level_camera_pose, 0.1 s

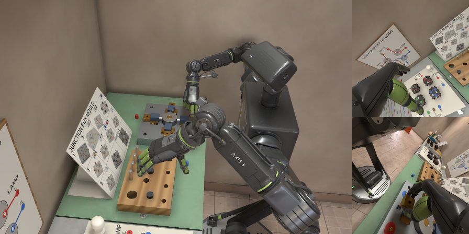R 119 1052 1323, -1 100 -1, -7 -1 -100, 28, tips 16 25 124, 24 68 125, 7 68 125, -10 43 56, -22 42 51. L -11 701 635, 0 100 0, 100 0 -10, 96, tips 15 12 123, 21 -106 124, 4 -106 125, -13 -107 122, -28 -104 102. Base. Camera 1173, 2 63 77, 100 -3 0
R530763581499600499493499400028t500500500i500500500m500500500r500500500l500500500 L497675409500600500600500490096t500500500i500500500m500500500r500500500l500500500 B500500500

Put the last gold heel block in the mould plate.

R530768582500600500493500400014t503526491i498485496m499486495
